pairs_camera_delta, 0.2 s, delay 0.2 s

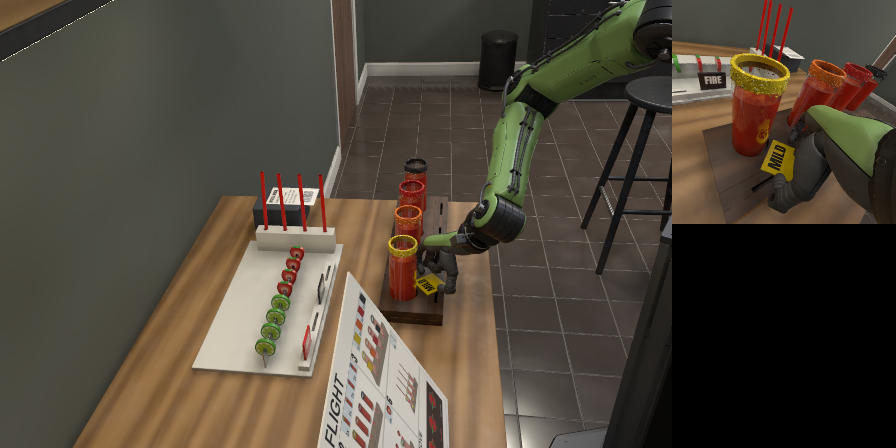R 187 118 1208, -18 89 42, -47 -46 75, 32, tips 16 14 108, 16 79 109, 6 44 74, -10 40 66. Base. Camera 1644, -6 -84 -55

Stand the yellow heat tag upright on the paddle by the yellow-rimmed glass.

position x=+0 y=+3 z=+3 rotation rx=+0.8 ry=+0.3 rz=-0.7 grip=+1 thumb thumb_x=+0 thumb_y=+0 thumb_z=+0 index index_x=+0 index_y=+0 index_z=+0 middle middle_x=+0 middle_y=+0 middle_z=+0 ring ring_x=+0 ring_y=+0 ring_z=+0 | base forward=+0 left=+0 turn_left=+0.0
